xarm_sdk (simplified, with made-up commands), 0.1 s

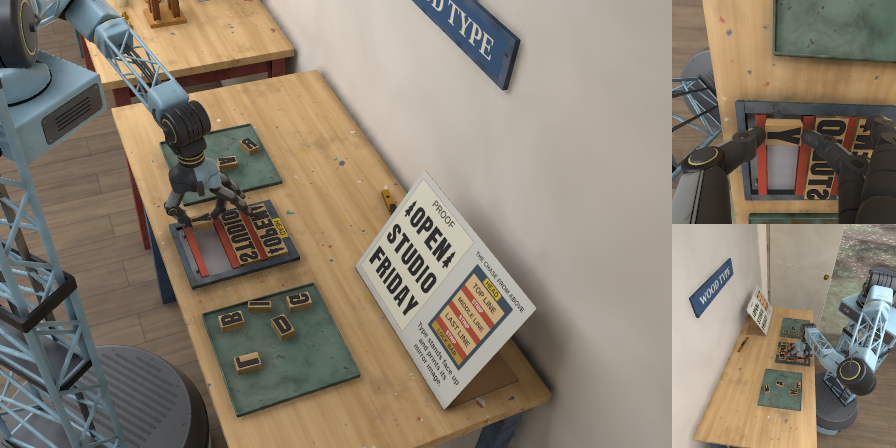R 344 -169 920, 2 -3 -100, 79 -61 3, 47, tips 0 -36 176, 30 110 167, 0 34 178, -30 110 168. Base. Camera -603 -1003 2139, 64 31 -71, 49 -87 5
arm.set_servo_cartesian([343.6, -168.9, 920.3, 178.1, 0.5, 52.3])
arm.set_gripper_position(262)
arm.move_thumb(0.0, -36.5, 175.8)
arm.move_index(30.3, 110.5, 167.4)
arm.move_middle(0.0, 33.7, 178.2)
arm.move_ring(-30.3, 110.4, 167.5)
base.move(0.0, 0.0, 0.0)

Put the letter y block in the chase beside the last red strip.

arm.set_servo_cartesian([344.5, -167.4, 911.8, 178.0, 0.5, 52.4])
arm.set_gripper_position(178)
arm.move_thumb(0.0, -33.2, 175.5)
arm.move_index(30.3, 111.1, 167.1)
arm.move_middle(0.0, 29.5, 177.3)
arm.move_ring(-30.3, 111.0, 167.2)
